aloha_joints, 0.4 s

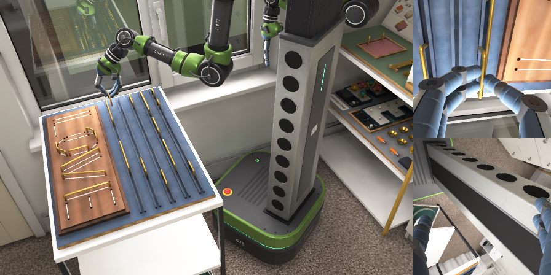R joints 0 -51 143 -160 92 3, 66 -146 910, -65 27 -71, -76 -20 62, 126, tips 0 -75 146, 12 74 147, -12 74 147. L joints 15 0 106 -36 -68 -134, 502 420 883, 11 18 -98, 49 84 21, 1, tips 0 9 145, 12 -9 146, -12 -9 146. Torso joints 661. Base. Camera -614 1145 1754, 49 -56 -67, -78 -62 -5
[0.269, -0.002, 1.853, -0.632, -1.187, -2.331, 0.01, 0.000, 0.009, 0.145, 0.012, -0.009, 0.146, -0.012, -0.009, 0.146, -0.008, -0.889, 2.499, -2.799, 1.609, 0.048, 1.00, 0.000, -0.075, 0.146, 0.012, 0.074, 0.147, -0.012, 0.074, 0.147, 0.661, 0.000, 0.000, 0.000]

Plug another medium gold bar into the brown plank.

[0.525, 0.243, 1.565, -0.472, -1.019, -2.542, 0.00, 0.000, 0.000, 0.141, 0.012, -0.001, 0.143, -0.012, -0.001, 0.143, -0.008, -0.889, 2.499, -2.799, 1.609, 0.048, 1.00, 0.000, -0.075, 0.146, 0.012, 0.074, 0.147, -0.012, 0.074, 0.147, 0.661, 0.000, 0.000, 0.000]
